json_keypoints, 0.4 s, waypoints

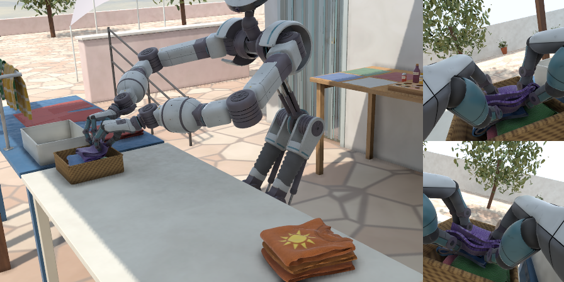R 868 -144 109, 44 40 -80, 88 1 48, 6, tips 20 37 155, 30 62 155, 6 65 154. L 865 -66 106, 44 -39 -81, -88 1 -48, 6, tips 22 -41 153, 32 -67 154, 5 -67 155. Base. Camera 1498 1943 747, -48 -82 -30, -85 52 -5
{"right": {"points": [815.3, -192.0, 205.6, 856.8, -144.2, 102.8, 879.3, -144.1, 115.2], "thumb": [20.2, 37.4, 154.7], "index": [29.5, 62.3, 154.7], "middle": [5.8, 64.7, 154.3]}, "left": {"points": [812.7, -19.4, 203.4, 854.0, -66.3, 100.2, 876.6, -66.5, 112.5], "thumb": [22.2, -41.2, 153.4], "index": [31.9, -67.4, 154.2], "middle": [5.1, -67.2, 154.8]}, "base": [0.0, 0.0, 0.000]}

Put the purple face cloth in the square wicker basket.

{"right": {"points": [818.5, -192.1, 212.0, 836.5, -145.1, 98.6, 894.0, -144.6, 125.7], "thumb": [21.8, 26.0, 152.4], "index": [29.6, 93.4, 152.9], "middle": [5.7, 88.2, 153.8]}, "left": {"points": [816.1, -19.1, 209.3, 833.9, -65.3, 95.5, 891.5, -65.8, 122.4], "thumb": [20.8, -25.4, 152.4], "index": [29.9, -90.0, 153.7], "middle": [5.6, -89.2, 154.0]}, "base": [-0.1, 0.2, 0.000]}
